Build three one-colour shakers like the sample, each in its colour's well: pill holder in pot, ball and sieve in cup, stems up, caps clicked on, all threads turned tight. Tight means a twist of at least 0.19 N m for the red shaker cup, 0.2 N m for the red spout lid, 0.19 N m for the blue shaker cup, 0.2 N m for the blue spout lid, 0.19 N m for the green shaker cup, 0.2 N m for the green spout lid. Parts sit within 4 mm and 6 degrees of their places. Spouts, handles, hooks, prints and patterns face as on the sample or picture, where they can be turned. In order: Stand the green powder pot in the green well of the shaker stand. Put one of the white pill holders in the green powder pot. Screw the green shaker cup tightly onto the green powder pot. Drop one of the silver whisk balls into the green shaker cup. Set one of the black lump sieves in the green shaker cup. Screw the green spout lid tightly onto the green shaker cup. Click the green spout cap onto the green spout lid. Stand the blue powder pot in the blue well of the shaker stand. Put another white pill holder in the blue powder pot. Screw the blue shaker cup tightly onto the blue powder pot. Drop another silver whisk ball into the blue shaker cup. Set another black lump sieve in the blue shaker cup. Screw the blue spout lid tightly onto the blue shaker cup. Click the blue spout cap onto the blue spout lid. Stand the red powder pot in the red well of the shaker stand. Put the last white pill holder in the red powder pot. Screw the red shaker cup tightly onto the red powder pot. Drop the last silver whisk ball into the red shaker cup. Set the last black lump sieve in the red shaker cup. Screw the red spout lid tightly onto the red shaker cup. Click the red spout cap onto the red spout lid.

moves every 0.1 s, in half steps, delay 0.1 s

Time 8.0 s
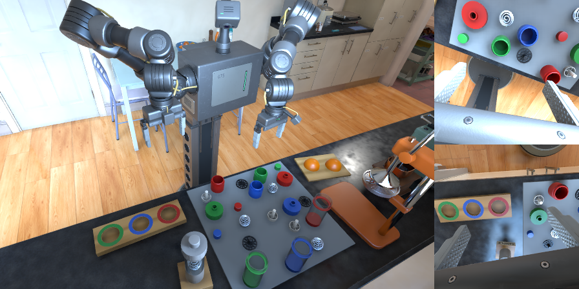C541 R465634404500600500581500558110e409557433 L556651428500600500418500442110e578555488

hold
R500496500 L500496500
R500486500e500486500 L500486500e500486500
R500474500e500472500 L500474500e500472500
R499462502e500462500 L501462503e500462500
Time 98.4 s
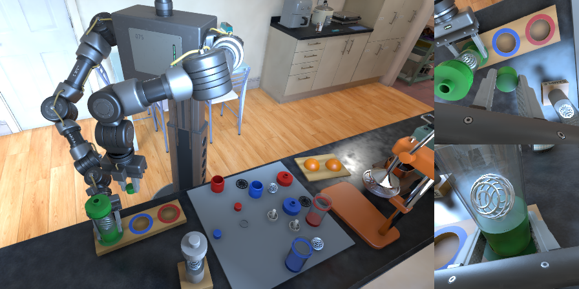C541 R421702354541535416410500456055e355642449 L438654364500600501600500491028e491565382

L420492467497488501500
L438496473500488500500
L460502481500488500500
L475504488497490501500
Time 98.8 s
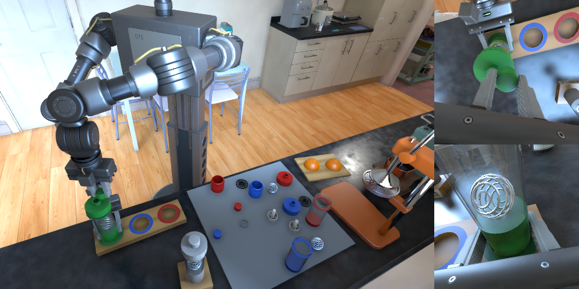C541 R421702354541535416410500456055e355642449 L422652358500600501600500500028e473568388

L489506495
L498504499500498500500
hold
L500502500
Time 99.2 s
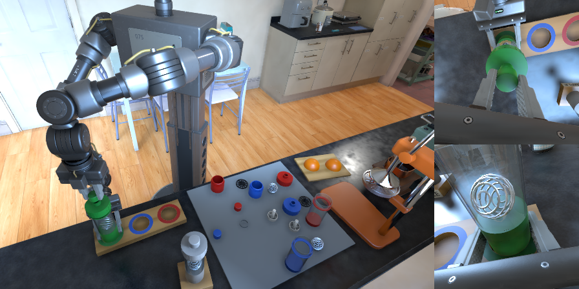C541 R421702354541535416410500456055e355642449 L420653357500600500600500504028e470569389

hold
hold
L500504500
L502508501
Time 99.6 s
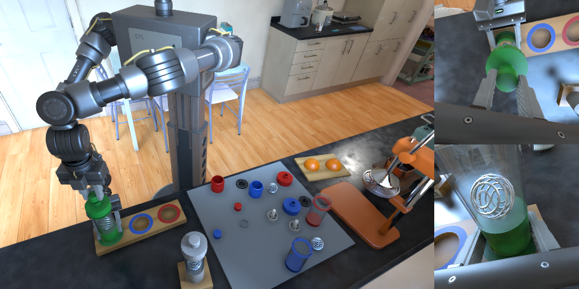C541 R421702354541535416410500456055e355642449 L420654357500600500600500504028e470570389

L502510501
L500508500
L500508500
L500508500
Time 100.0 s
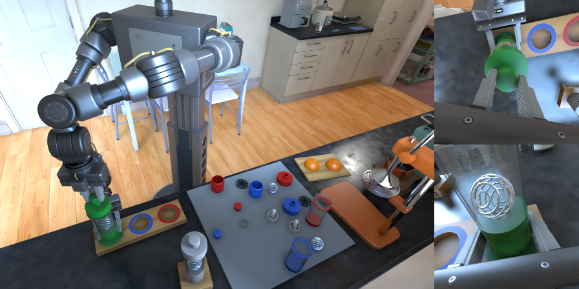C541 R421702354541535416410500456055e355642449 L420656357500600500600500504028e470571389

L500506500
hold
hold
L502500501
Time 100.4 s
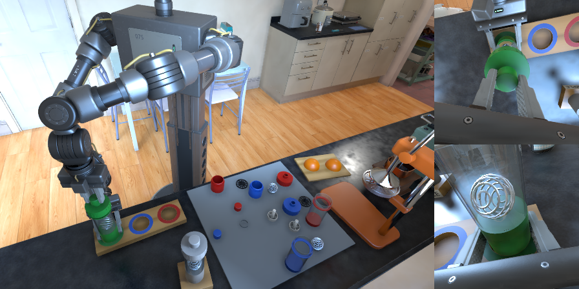C541 R421702354541535416410500456055e355642449 L420657357500600500600500504028e470571389

hold
L500504500
L500510500
L500512500
L500512500
L499512502
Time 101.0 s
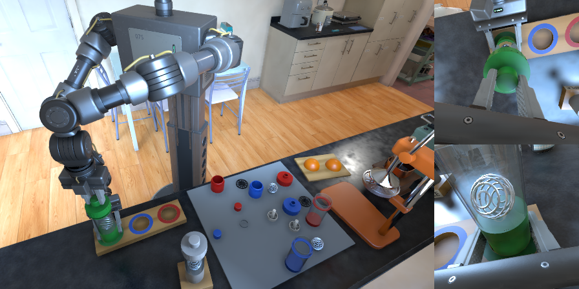C541 R421702354541535416410500456055e355642449 L420659357500600500600500504028e470573389

L501512503
L502514501
hold
hold
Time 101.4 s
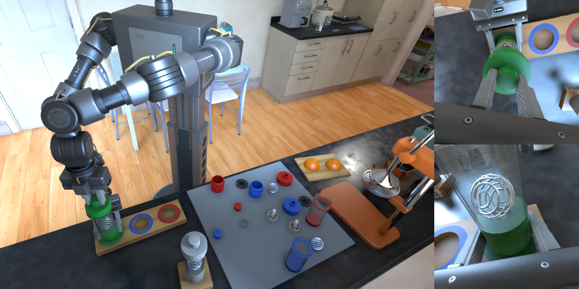C541 R421702355541535416410500457055e355642449 L420659357500600500600500504028e470573389

L500518500
L500520500
hold
hold
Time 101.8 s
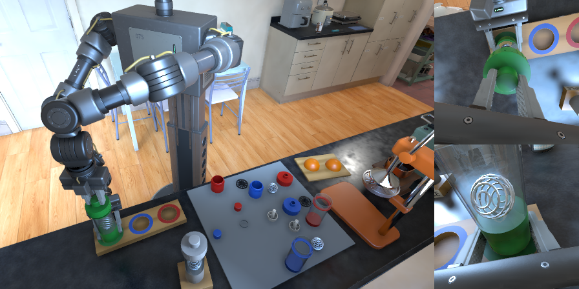C541 R421702355541535416410500457055e355642449 L420659357500600499600500504028e470573389

L500510500
L500502500501500498510
L500500500
hold
L502498501
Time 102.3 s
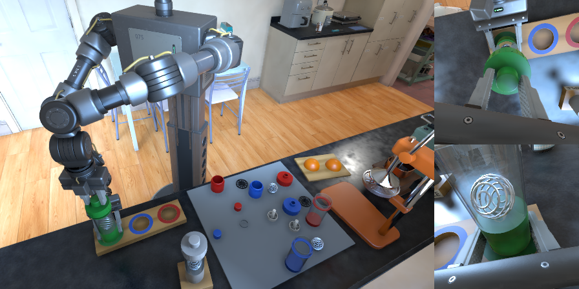C541 R421702354541535416410500456055e355642449 L420659357500600500600500504038e469573389

L502496501
L502484501
L500476500
L500476500
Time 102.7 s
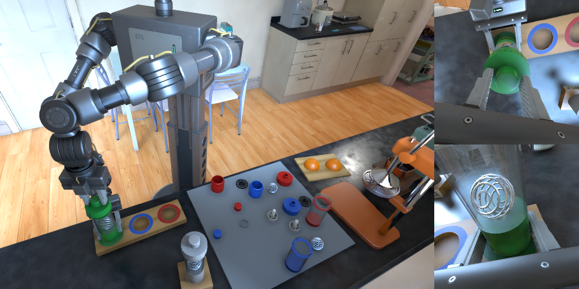C541 R421702354541535416410500456055e355642449 L420657357500600500600500504038e470571389

L499484502
hold
hold
L500500500499500502475
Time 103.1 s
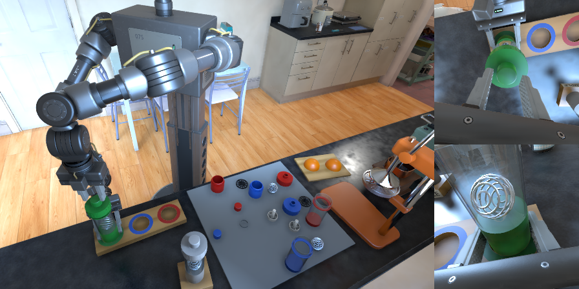C541 R421702354541535416410500456055e355642449 L420654357500600500600500504038e470570390

hold
hold
hold
hold
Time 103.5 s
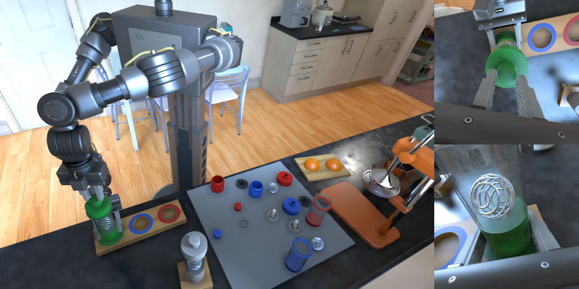C541 R421702354541535416410500456055e355642449 L420654357500600500600500504014e471570389

hold
hold
L502504501
L502510501
L500512500
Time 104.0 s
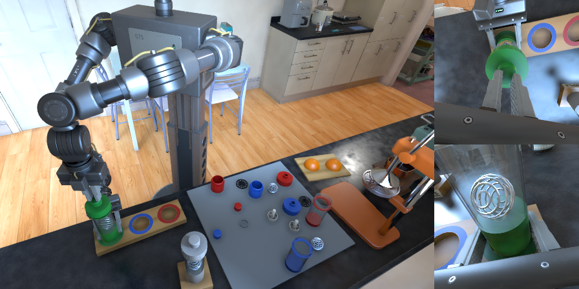C541 R421702354541535416410500456055e355642449 L420655357500600500600500504013e471570389

L500512500
L500518500
L500522500
hold
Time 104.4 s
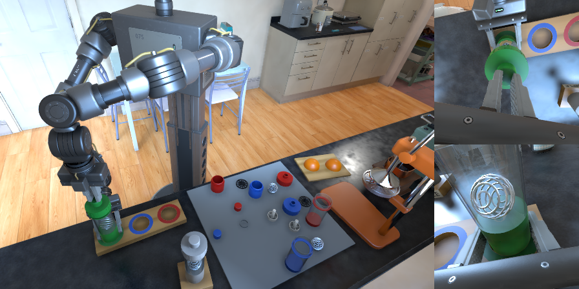C541 R421702354541535416410500457055e355642449 L420655357499600499600501504013e471571389

L500522500
hold
hold
L500526500
L500530500
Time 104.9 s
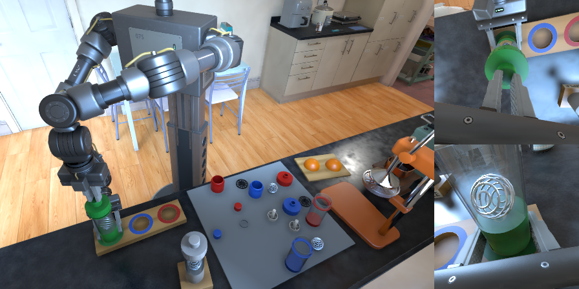C541 R421702354541535416410500457055e355642449 L420656357499600499600501504013e471571389

hold
hold
R499502497
hold
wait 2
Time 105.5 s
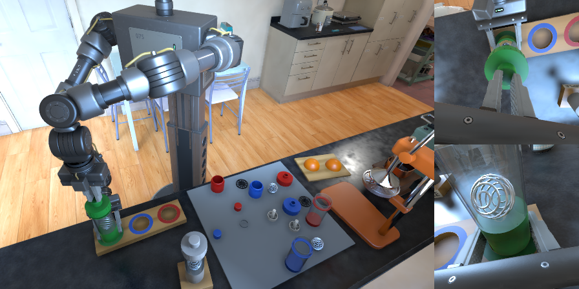C541 R421702355540535416410500457055e355642449 L420656357499600499600501504013e470571389

R498504495
hold
hold
hold
R500504496500500500518 L501516498
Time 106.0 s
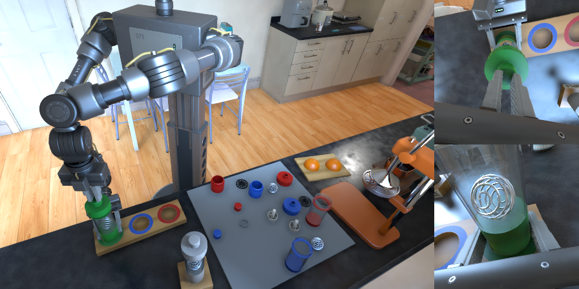C541 R421702355541535416410500457055e355642449 L420656357499600499600501504013e470571389

R499502497 L501506498503500499500
R495498506 L503492499503496499500e504480502
R491494520 L508480502500490500540
R486490540 L525470512500488500540
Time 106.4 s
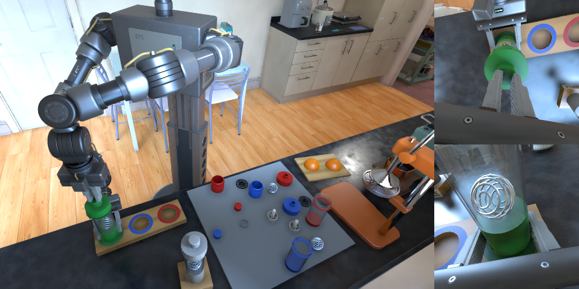C541 R420702355540535416410500457055e353641450 L420655357500600500600500506013e471568389

R483486554 L544470523500488500540e559460482
R493488558498498499500 L569478532500488500540e587460475
R507492556 L590492540500488500530e611474470
R528496553 L599504540502488501500e612490473
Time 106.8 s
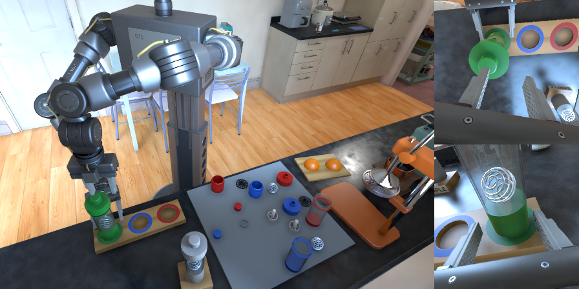C541 R418699366541535416410500456073e345641455 L431649362500600499599500516063e489561384

R545496550 L603510539502488501500
R557496542 L599514542501488498500
R558496536 L599516544501488498500
R553496527 L599518544501488498500
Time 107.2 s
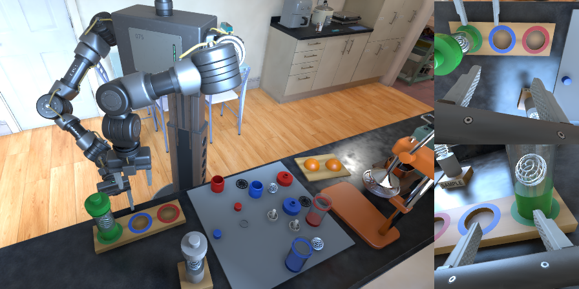C541 R428698376541535416410500456073e348645457 L452652371500600499597500524071e512561380

R545496517 L597522543502488501500
R533498509 L598526541502488501500
R522500506500498500500 L596526541501488498500
R510500502 L596526541501488498500e587514517
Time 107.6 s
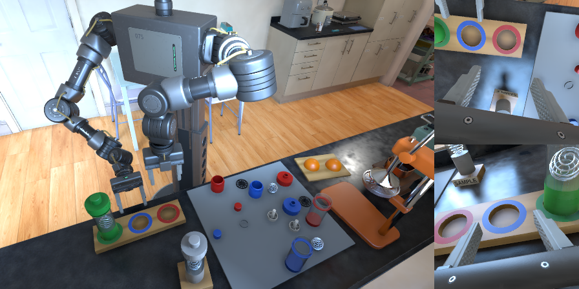C541 R436698379541535416410500456073e353648456 L473656379499600500594501533071e532565381

L593528542501486498500e590518520
L595528542501486498500e587520526
R500500500 L593530542500488500500e591524532
L596532541500488500500e590528538
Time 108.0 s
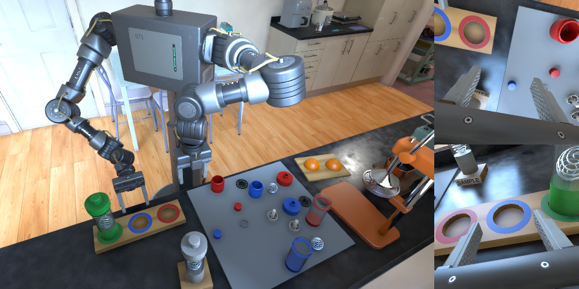C541 R437698380542535416411500455073e353648456 L494662388500600500591500542071e552570387

L596534541501488498500e591528542
L593534542501488498500
L591536541500488500500
L591538541500488500500
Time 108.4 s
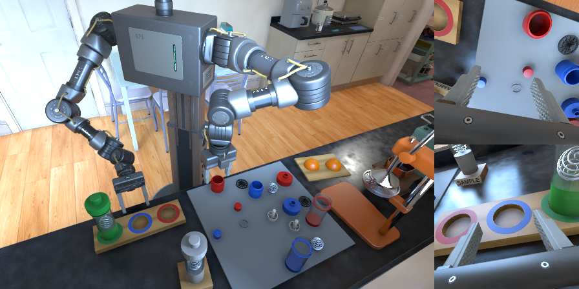C541 R437698380542535416411500455073e353648456 L514670396500600500586500550071e572576397

L593538542500488500500
L591542541500488500500
L589544537500488500500
L583544535501488498500
